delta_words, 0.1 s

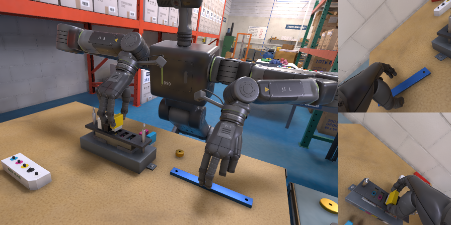R -132 240 507, 0 100 0, -46 0 -89, 34, tips 15 22 124, 23 71 125, 5 71 125, -10 41 57, -22 41 52. L 134 316 388, -1 100 -1, 46 2 89, 62, tips 15 -8 124, 24 -85 125, 6 -85 125, -10 -40 66, -21 -39 59. Base. Camera 1161, 3 38 93, 100 -9 0

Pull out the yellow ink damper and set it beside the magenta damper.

R right 8 away 15 close 15t502527492i499487496m500488497r500501499l500500500 L right 0 open 1t500500500i500500500m500500500l499500500 B500500500
